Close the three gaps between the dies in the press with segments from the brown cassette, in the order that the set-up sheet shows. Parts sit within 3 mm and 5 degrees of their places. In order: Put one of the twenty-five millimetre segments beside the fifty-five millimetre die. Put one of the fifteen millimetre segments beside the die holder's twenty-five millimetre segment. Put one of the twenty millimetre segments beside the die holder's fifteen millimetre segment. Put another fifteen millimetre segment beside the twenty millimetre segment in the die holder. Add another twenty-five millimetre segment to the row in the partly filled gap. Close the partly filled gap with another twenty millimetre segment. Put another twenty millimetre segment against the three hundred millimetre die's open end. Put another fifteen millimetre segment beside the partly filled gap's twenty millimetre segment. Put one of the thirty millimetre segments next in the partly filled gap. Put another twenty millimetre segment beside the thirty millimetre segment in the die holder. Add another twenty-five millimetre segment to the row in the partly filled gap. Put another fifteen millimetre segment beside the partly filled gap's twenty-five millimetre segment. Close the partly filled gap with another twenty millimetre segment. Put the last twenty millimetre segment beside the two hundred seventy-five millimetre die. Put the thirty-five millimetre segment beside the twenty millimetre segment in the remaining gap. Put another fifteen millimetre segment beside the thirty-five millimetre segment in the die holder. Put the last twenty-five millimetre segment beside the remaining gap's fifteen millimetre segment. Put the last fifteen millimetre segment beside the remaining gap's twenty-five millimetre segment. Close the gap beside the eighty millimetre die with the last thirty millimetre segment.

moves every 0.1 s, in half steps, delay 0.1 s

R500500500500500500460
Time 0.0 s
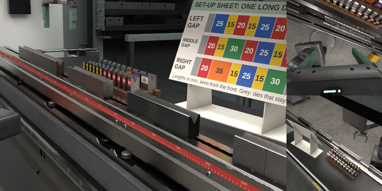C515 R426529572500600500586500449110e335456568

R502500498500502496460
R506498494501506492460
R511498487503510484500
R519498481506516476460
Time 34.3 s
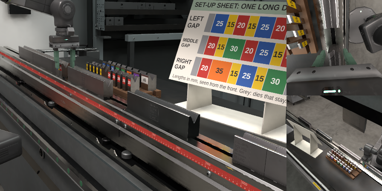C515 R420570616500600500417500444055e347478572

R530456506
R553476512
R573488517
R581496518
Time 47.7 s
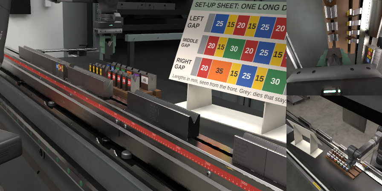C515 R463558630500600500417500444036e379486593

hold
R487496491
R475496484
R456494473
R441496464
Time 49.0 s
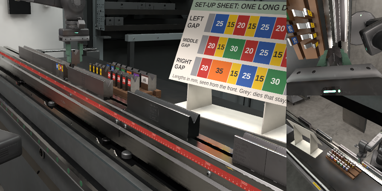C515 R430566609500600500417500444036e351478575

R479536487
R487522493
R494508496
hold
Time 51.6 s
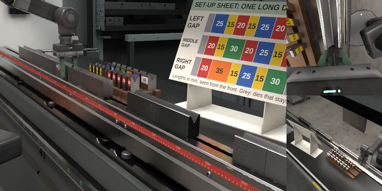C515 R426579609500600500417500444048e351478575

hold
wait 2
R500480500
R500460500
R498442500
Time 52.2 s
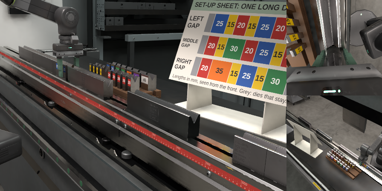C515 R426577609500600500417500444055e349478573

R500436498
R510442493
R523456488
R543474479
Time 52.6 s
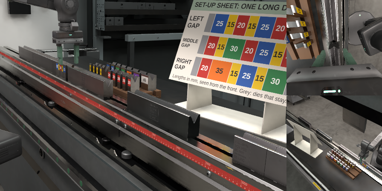C515 R426565608501600500417501444055e346478571

R558488468
R571496461
R579500458
R583500456
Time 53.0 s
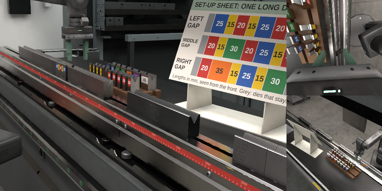C515 R440562600500600500417500444055e357479576

R581500456
R581500456
R579500456
R571500461
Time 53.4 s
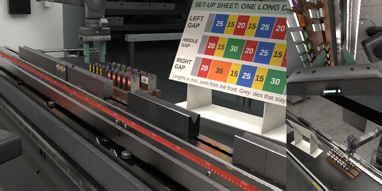C515 R459562591500600500417500444055e371481579

R560498466
R544498475
R531498482
R517498491
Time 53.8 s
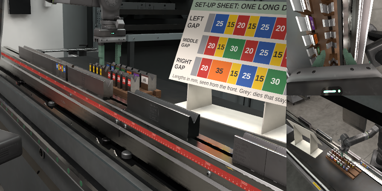C515 R470562584500600500417500444055e379484579

R510500495
hold
R500498498
hold
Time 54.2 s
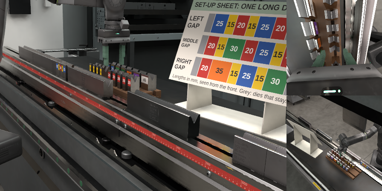C515 R473562583500600500417500444055e382485579

hold
R496512502
R496528502
R496544500
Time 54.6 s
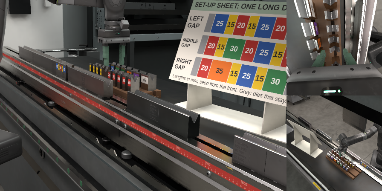C515 R473564583500600500417500444055e383485579

R496554500
R496556500
R498546500
R498530500
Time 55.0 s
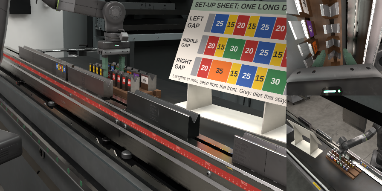C515 R473574583500600500417500444055e385486580

R498516500
R498506500
hold
hold
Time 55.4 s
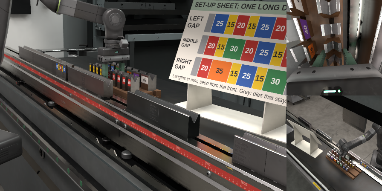C515 R473579583500600500417500444055e386486580

R498498500500500500460
R498498500500500500460
R498498500500500500460
R498498500500500500460
R498498500500500500490
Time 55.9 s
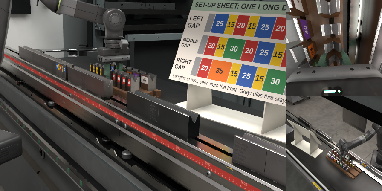C515 R473579583500600500417500444036e386486580

R498498500500500500490
R498496500500500500490
R498486500
R498472500
R496452500
R498434500
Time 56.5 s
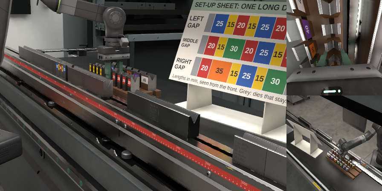C515 R473576583500600500417500444036e386486580

R498426500
R498430500
R498448500
R498466500
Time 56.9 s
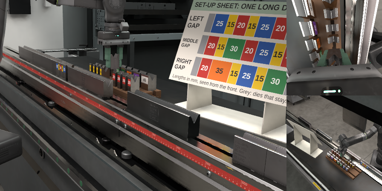C515 R473561583500600500417500444036e382485579

R498482500
hold
hold
hold
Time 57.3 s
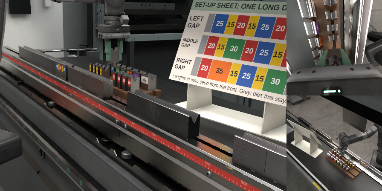C515 R473558583500600500417500444036e381485579

R484496505
R469496512
R447496522
R430498531
R414496538
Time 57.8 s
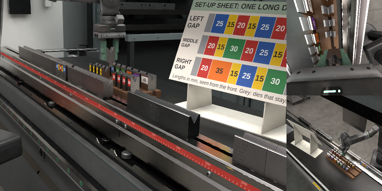C515 R465558587500600500417500444036e372482578

R407496543
R403496543
R405496543
R414496538
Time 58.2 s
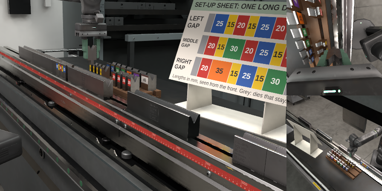C515 R445558596500600500417500444036e355478575

R426498533
R444498526
R461498519
R477502512
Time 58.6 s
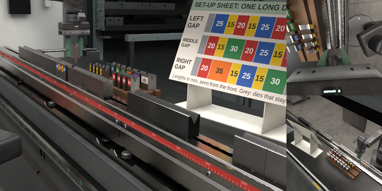C515 R432558602500600500417500444036e347478572

R486506505
R494512502
R498516502
R500514500
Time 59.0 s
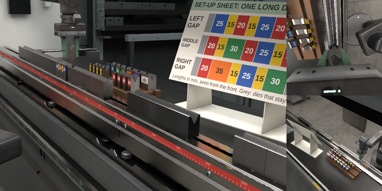C515 R429560603500600500417500444036e345478571

R498508500
hold
hold
hold
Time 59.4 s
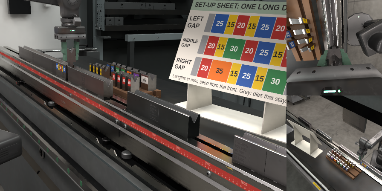C515 R429562604500600500417500444036e346478571

hold
R500500500
R500502500
R498506500
R498508498
R498510498
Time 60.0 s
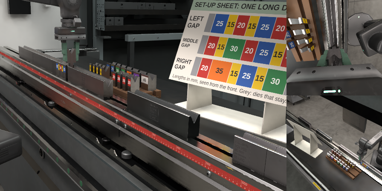C515 R429563604500600500417500444036e346478571

R498510500
R498510500
R498508500
R500508500
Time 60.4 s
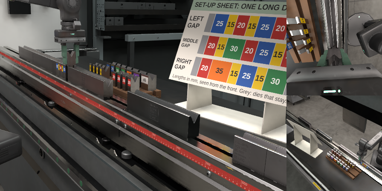C515 R429566603500600500417500444036e347478572

R500508500
R498510500
R498510500
R498510500
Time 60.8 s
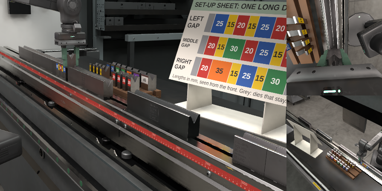C515 R429568604500600500417500444036e348478572

R498508500
R500508500
R500508500
R498508500
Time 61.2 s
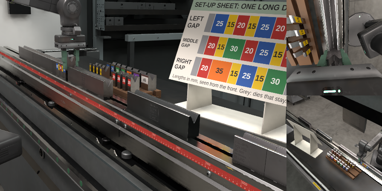C515 R429571604500600500417500444036e349478573

R498508500
R498510500
R498510500
R500508500
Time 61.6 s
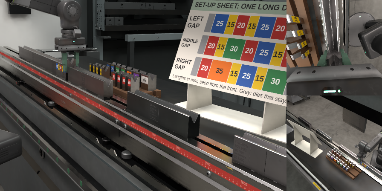C515 R429573604500600500417500444036e349478573

R500508500
R498510500
R498510500
R498508500
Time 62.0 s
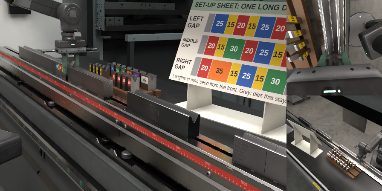C515 R429576604500600500417500444036e351478574

R498508500
R498508500
R500510500
R500510500500500498519
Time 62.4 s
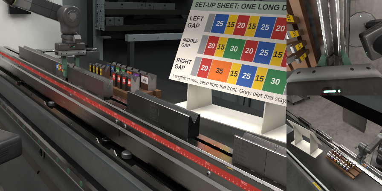C515 R429578604500600500417500444036e351478574

hold
hold
hold
hold
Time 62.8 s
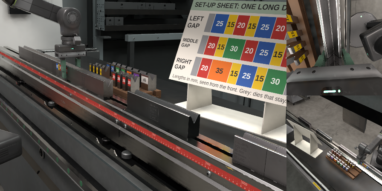C515 R429579604501600500417500444055e352478575

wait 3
R498480500
R498460500
R500442500
R500436500
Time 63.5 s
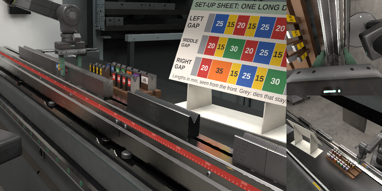C515 R429574604501600500417500444055e349478573

R500442500
R498456500
R498474500
R500488500
